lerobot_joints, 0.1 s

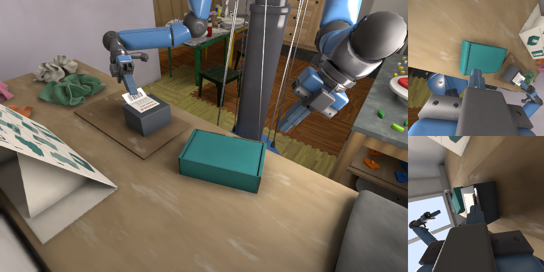R joints 53 3 88 59 -98 -15, 449 -375 882, 59 62 -51, -23 -48 -85, 0. L joints 2 23 92 29 -106 11, 598 128 972, 10 -47 -88, 3 -88 47, 0. Torso joints 731. Base. Camera 1056 85 1286, -73 -24 -64, -32 95 1
{"right_j1.pos": 53.2, "right_j2.pos": 2.7, "right_j3.pos": 87.6, "right_j4.pos": 59.3, "right_j5.pos": -98.5, "right_j6.pos": -14.6, "right_grip.pos": 0, "left_j1.pos": 2.0, "left_j2.pos": 22.7, "left_j3.pos": 92.1, "left_j4.pos": 29.4, "left_j5.pos": -106.2, "left_j6.pos": 11.4, "left_grip.pos": 0, "t1.pos": 731.4, "forward.pos": 0.0, "left.pos": 0.0, "turn_left.pos": 0.0}

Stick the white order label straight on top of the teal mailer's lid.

{"right_j1.pos": 53.2, "right_j2.pos": 2.6, "right_j3.pos": 88.4, "right_j4.pos": 59.4, "right_j5.pos": -98.7, "right_j6.pos": -14.0, "right_grip.pos": 0, "left_j1.pos": 1.9, "left_j2.pos": 22.8, "left_j3.pos": 92.1, "left_j4.pos": 29.1, "left_j5.pos": -106.3, "left_j6.pos": 9.7, "left_grip.pos": 0, "t1.pos": 731.4, "forward.pos": 0.0, "left.pos": 0.0, "turn_left.pos": 0.0}
